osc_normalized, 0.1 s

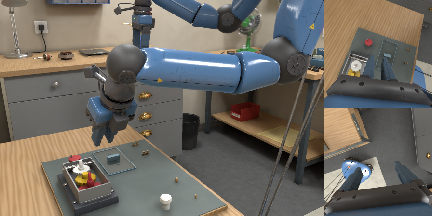R 619 -196 240, 8 2 -100, 56 -83 3, 94. L 558 317 106, 42 -34 -84, -63 -77 0, 22. Base. Camera 267 942 400, 22 -92 -31, -97 -23 -1

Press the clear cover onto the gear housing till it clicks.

[0.000, 0.000, 0.000, 0.000, 0.000, 0.000, -1.00, -0.029, -0.060, -0.038, -0.006, -0.007, -0.064, 0.52, 0.000, 0.000, 0.000]
